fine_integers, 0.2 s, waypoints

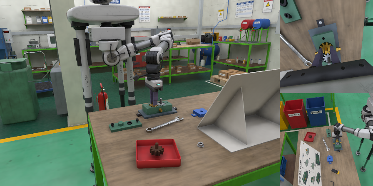R 594 131 61, 0 1 -100, -100 0 0, 24. Base. Camera 1435 -237 414, -90 31 -31, 34 94 -3
59437,13112,6113,-22109,22189,55,2393,0,0,0

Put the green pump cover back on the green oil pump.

59451,13043,7464,-22326,22102,40,2393,12,-35,-4
